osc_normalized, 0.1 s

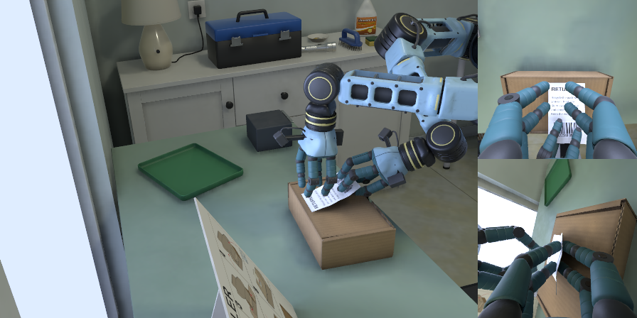R 548 27 108, 79 -40 -47, -58 -21 -79, 0, tips 18 -1 129, 19 13 129, -19 5 131, -19 -7 131. L 624 43 125, 9 0 -100, -6 -100 0, 22, tips 19 19 131, 19 -19 131, -19 -19 131, -19 19 131. Base. Camera 968 875 661, -20 -87 -46, -97 25 -6

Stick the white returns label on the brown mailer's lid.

[0.000, 0.000, 0.000, 0.000, 0.000, 0.000, 1.00, 0.000, 0.000, 0.000, 0.000, 0.000, 0.000, 0.000, 0.000, 0.000, 0.000, 0.000, 0.000, -0.008, -0.037, -0.022, 0.000, 0.000, 0.000, 0.61, 0.000, 0.000, 0.000, 0.000, 0.000, 0.000, 0.000, 0.000, 0.000, 0.000, 0.000, 0.000, 0.000, 0.000, 0.000]
